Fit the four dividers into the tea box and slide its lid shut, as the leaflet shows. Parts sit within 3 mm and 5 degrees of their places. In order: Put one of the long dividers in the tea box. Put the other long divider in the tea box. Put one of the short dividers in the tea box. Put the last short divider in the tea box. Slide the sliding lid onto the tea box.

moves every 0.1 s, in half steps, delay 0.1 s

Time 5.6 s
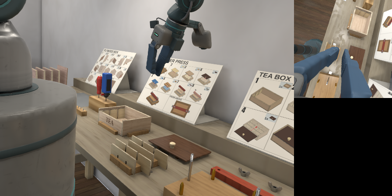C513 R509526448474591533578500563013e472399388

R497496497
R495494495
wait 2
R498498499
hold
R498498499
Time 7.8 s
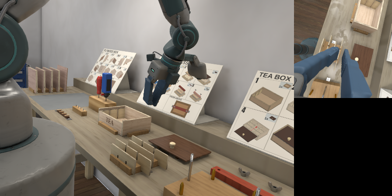C513 R509553448474591533578500563013e473424389

R498536499e502542501
R498538499e502542501
R497536497e502542501
R498536499e502542501
R498536499e502542501
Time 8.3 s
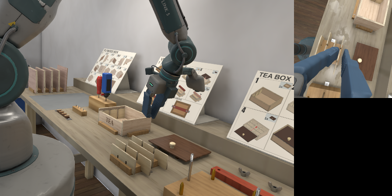C513 R509565448474591533578500563013e473438389

R498538499e502542501
R498538499e502542501
R498538499e502542501
R498538499e502542501
R497534497e502542499
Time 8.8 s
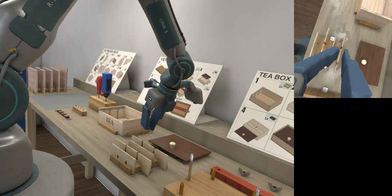C513 R509575448474591533578500563013e473446389

R497534497e500540500
R498530499e499538498
R498522499e498534499
R498510499e498520499
hold
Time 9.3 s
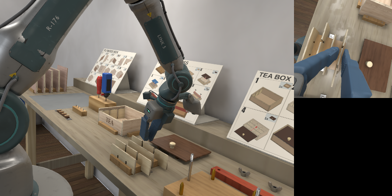C513 R509584448474591533578500563013e471457388

hold
hold
hold
hold
R503508495
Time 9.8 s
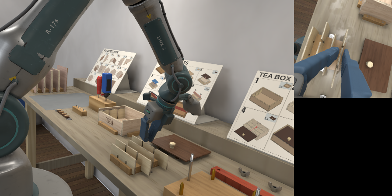C513 R509584448474591533578500563013e472457388

R507520494501502502500
R505532495
R499536496
R495530497
R493522496
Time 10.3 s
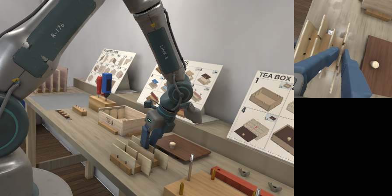C513 R510592447473590533578501562013e476460390

R495512495
hold
hold
R498496499499500498487
hold
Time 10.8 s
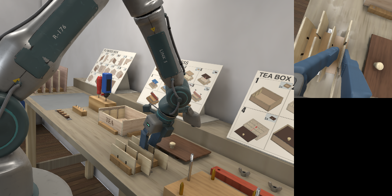C513 R509594447473591533578501562013e477461391

R498498499
hold
R499498498
hold
hold
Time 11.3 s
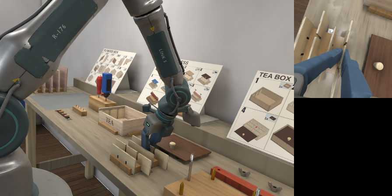C513 R509594447474591533578501562004e477461391

hold
hold
R499498498502500499500
hold
hold
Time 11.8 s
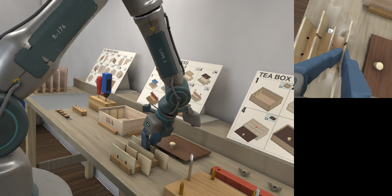C513 R509594446474591533578500562004e477461391

hold
R498476501
R498452501
R500426500
R497414503
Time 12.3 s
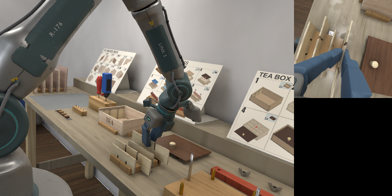C513 R510585447474591533579500562004e472457388

R490418523
R483434550
R477462577
R473486590
R472498595
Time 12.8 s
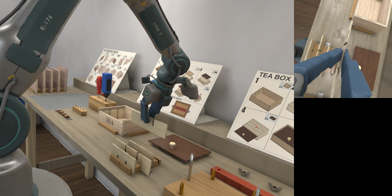C513 R506572460474591533578500562004e466454388

R472498595
R470496595
R470496597
R472498597
R472498595
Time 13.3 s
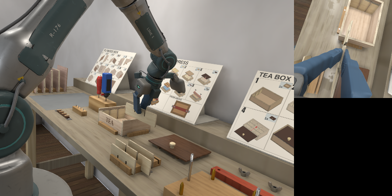C513 R499572486474591532578501562004e465460402

R472498595
R472498597
R472498597
R472498595
R471498593
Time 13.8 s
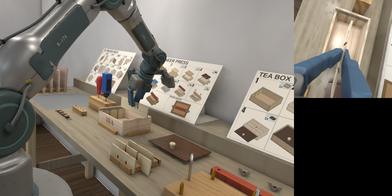C513 R491572515473591532578501562004e464472420

R474500588
R480508565
R488514539
R494508516
R497500503
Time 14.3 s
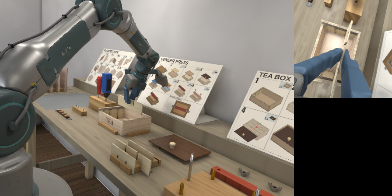C513 R486575531474591533578500562004e463482429

R498498499500500500500
hold
hold
hold
R498504492
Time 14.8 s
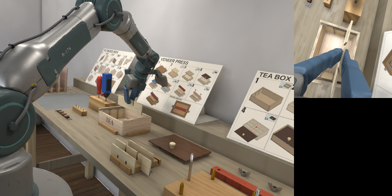C513 R486575531473591533578500562004e463482430

R495512491499500498500
R496520493
R497522497
R498524499
R498524499
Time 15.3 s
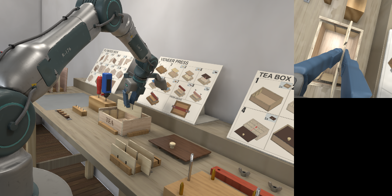C513 R486581530474591533578500562004e463483431

R497530497
R497538497
R497548497
R497566497
R497570497
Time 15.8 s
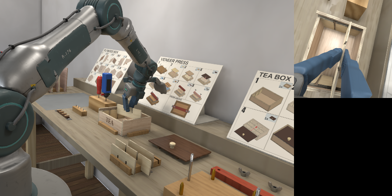C513 R486586530474591534578499562004e465487433

R495558497
hold
R497496497
hold
hold
R498496499499500498510
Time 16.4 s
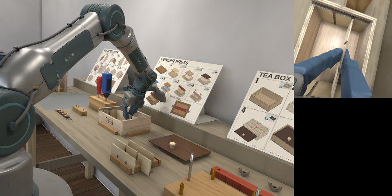C513 R486594530474591533579500562004e465489434

R498496499499500498507
hold
hold
R497498497
hold
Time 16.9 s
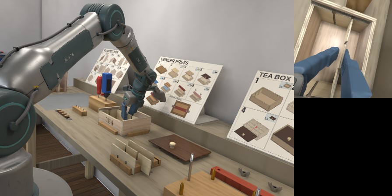C513 R486594530474591533579500562013e465489434

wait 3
R500494500
R502488501
R502470501
R499448498
R499422490
R500414475
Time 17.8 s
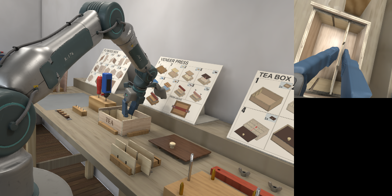C513 R487586530474591533578500562013e464484431

R503436443
R508472413
R508492398
R507500397
R507502395
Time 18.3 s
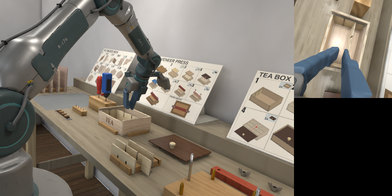C513 R488576514475591534579499562013e463471419

R509504394
R509504394
R509504394498498501500
R507502395
R507502395
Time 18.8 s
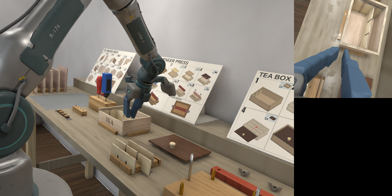C513 R491577483474591534578499562013e462458400

R509502396
R509504396498500501500
R509504396
R509504394
R507506397
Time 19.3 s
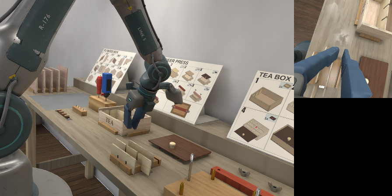C513 R494578454474590534579499562013e461452386

R507512405498498501500
R505520432
R502526460
R499520482
R500506494498500501500
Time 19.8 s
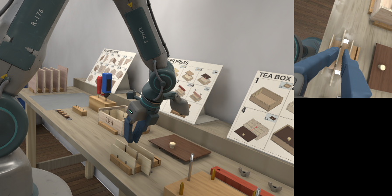C513 R496584436473590533578500562013e463451381

hold
hold
R498512499
R497526497
R497534497
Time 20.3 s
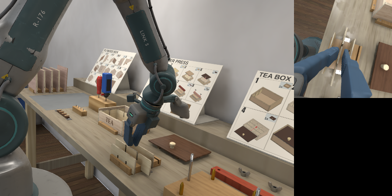C513 R496586436473591533578500562013e466452383

R497532497
R495528497
R495520495
R495510495
hold
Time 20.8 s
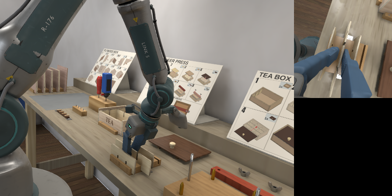C513 R495594435473591533578501562013e470455385

hold
R498498499500500500487
hold
hold
hold
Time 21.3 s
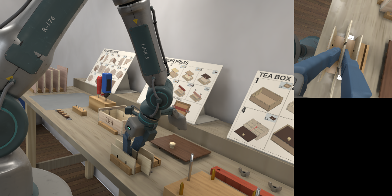C513 R495594435473591533578501562004e470455386

hold
hold
R499474498
R499448498
R498426501
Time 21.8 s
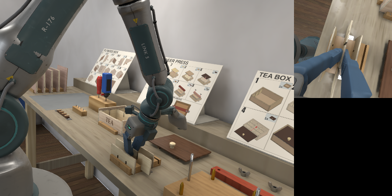C513 R495591435473591533578501562004e466453383

R495414505
R491420527
R486438556
R483468581
R480488594
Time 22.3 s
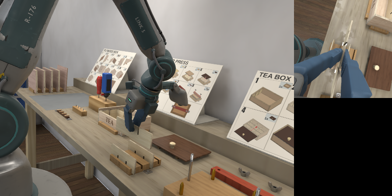C513 R494573442474591533578501562004e457448379

R477498599
R477498597
R477498597
R477498597
R477498599
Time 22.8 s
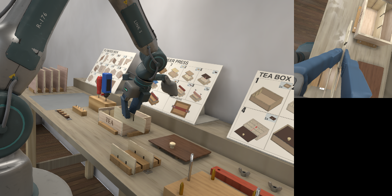C513 R488572468473591532578501562004e458453392

R477498599
R477500599
R477500597
R477498597
R477498599
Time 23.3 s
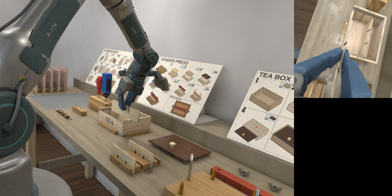C513 R482572498473591532578501562004e458462410

R479500597
R481502590
R485508568
R489514542
R495510518
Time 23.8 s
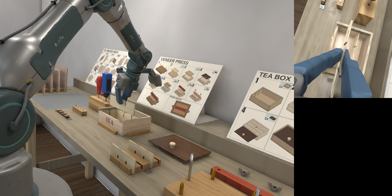C513 R477574521473591532578501563004e458473424

hold
hold
hold
R496506499501500498500
R493514498501500496500
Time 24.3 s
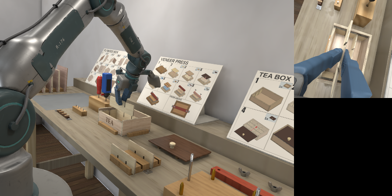C513 R477575523473590533578501562004e458473424

R493520498
R498520499
R498522499
R498526499
R497532497
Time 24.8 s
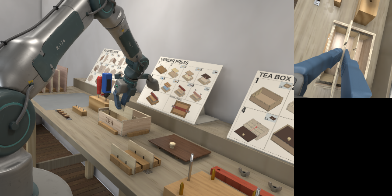C513 R476581523475591533578499562004e458475426

R497538497
R498540499
R498540499
R498528499
R497516497
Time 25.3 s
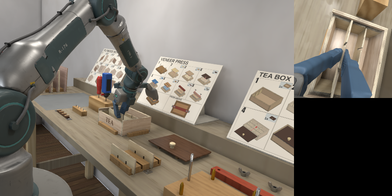C513 R476592523475591533578499562004e460480430

hold
R499500496
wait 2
R498500499499500498510
R498500499499500498507
hold
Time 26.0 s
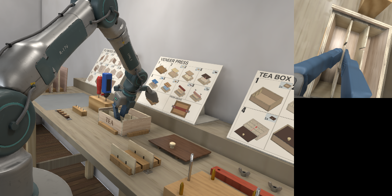C513 R476594523475591534578499562008e460480430

R497498497
hold
hold
hold
R500494500
R502486501
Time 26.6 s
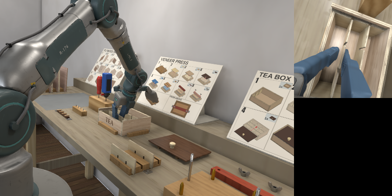C513 R476594523475591533578499562013e460480430

R502468501
R501446498
R501424489
R506414476498500499500
R517440441493500496500
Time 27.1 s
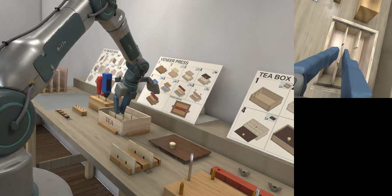C513 R477581522475591533578498562013e459476426

R528474412490500492500
R531496399487500491500
R531504394487500491500
R531506394485500492500
R531506394485500490500
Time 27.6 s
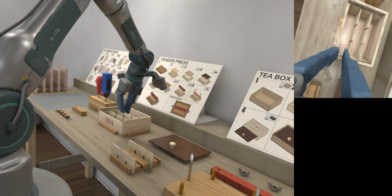C513 R485577498482595525579499562013e458464413

R532506396485500490500
R533506394487500489500
R533506394485498490500
R531506394485498492500
R531506394485500492500
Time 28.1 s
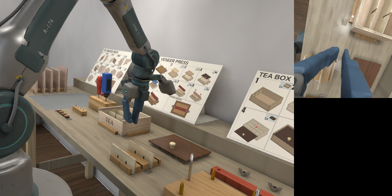C513 R496579467491599512578500562013e457455399

R533506394485500490500
R532510396487500489500
R530514405487500491500
R521522430490500492500
R511528458493500496500
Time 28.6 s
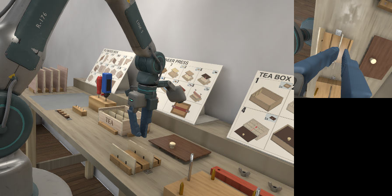C513 R504582442499600502578500562013e458452390

R504520482
R500504494498500499500
hold
hold
R495512497
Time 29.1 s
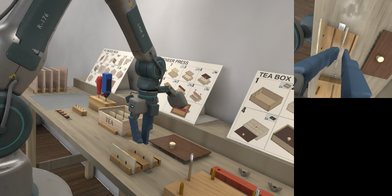C513 R505585440500600500578500562013e459453391

R495528495
R495536497
R497534497
R495528497
R495520495
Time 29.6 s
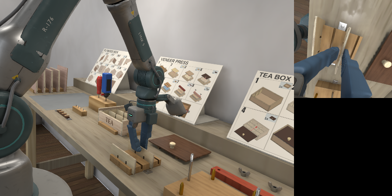C513 R504593439500600500578501562013e462455394

R495508495
hold
hold
R498498499500498500487
hold
